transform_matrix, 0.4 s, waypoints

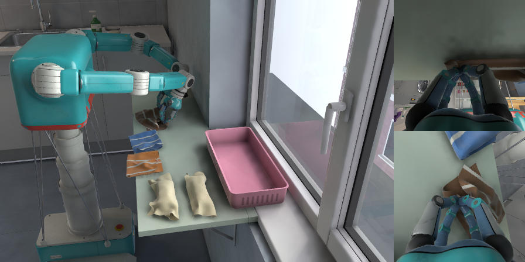R 438 16 31, -48 -9 -87, -36 93 10, 8, tips 0 -11 123, 6 0 122, 0 11 123, -7 0 123. L 431 177 31, -49 -2 -87, 63 -69 -34, 4, tips 0 11 121, 1 0 123, 0 -7 122, -11 0 121. Base. Camera 376 -1494 768, 12 88 -47, 99 -15 -1
right matrix: -0.800 -0.364 -0.477 0.438 -0.367 0.926 -0.092 0.016 0.475 0.101 -0.874 0.031; gripper: 0.008; thumb: 0.000 -0.011 0.123; index: 0.006 0.000 0.122; middle: 0.000 0.011 0.123; ring: -0.007 0.000 0.123
left matrix: 0.598 0.634 -0.489 0.431 0.722 -0.692 -0.015 0.177 -0.348 -0.344 -0.872 0.031; gripper: 0.004; thumb: 0.000 0.011 0.121; index: 0.001 0.000 0.123; middle: 0.000 -0.007 0.122; ring: -0.011 0.000 0.121
base: 0.000 0.000 0.000

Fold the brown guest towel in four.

right matrix: -0.800 -0.365 -0.476 0.443 -0.367 0.926 -0.094 0.016 0.475 0.100 -0.875 0.027; gripper: 0.000; thumb: 0.000 0.010 0.109; index: -0.022 0.000 0.099; middle: 0.000 -0.021 0.099; ring: 0.023 0.000 0.098
left matrix: 0.598 0.636 -0.488 0.435 0.723 -0.691 -0.014 0.178 -0.346 -0.344 -0.873 0.026; gripper: 0.000; thumb: 0.000 -0.007 0.109; index: -0.027 0.000 0.096; middle: 0.000 0.022 0.099; ring: 0.016 0.000 0.102
